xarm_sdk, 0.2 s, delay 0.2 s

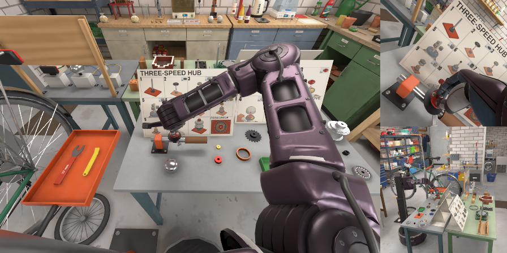R 497 -157 107, 0 0 -100, 89 -45 0, 6, tips 13 29 104, 20 47 106, 6 48 106, -8 33 52, -17 33 47. Base. Head -27 47. Camera 122 -38 556, 61 -31 -73, -45 -89 0
arm.set_servo_cartesian([497.2, -156.6, 107.0, -179.9, -0.2, 63.4])
arm.set_gripper_position(64)
arm.move_thumb(12.9, 28.8, 104.0)
arm.move_index(20.2, 47.3, 105.6)
arm.move_middle(5.7, 47.8, 105.6)
arm.move_ring(-8.2, 33.1, 51.8)
arm.move_little(-17.2, 32.7, 46.7)
base.move(0.0, 0.0, 0.0)
head.move(-26.9, 47.1)

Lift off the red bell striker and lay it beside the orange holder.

arm.set_servo_cartesian([497.1, -156.1, 129.6, -180.8, -0.2, 63.9])
arm.set_gripper_position(0)
arm.move_thumb(13.9, 41.9, 100.0)
arm.move_index(18.3, 40.5, 103.4)
arm.move_middle(4.7, 39.8, 101.6)
arm.move_ring(-8.1, 33.0, 48.8)
arm.move_little(-17.7, 33.8, 43.7)
